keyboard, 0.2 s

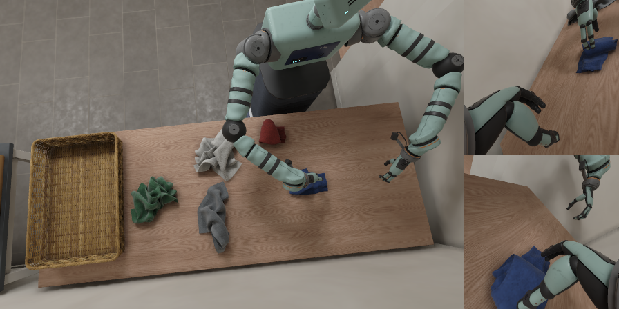R 314 1119 113, 2 100 0, 100 -2 8, 81, tips 12 -7 104, 18 86 105, 3 86 105. L 618 1045 140, 0 100 0, 38 0 93, 45, tips 12 -10 105, 18 -68 105, 3 -68 105. Base. Camera 1186, -1 98 20, 100 1 0

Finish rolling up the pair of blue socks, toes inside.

R> a4 l2 thumb 1 -1 0 index 0 1 0 middle 0 1 0
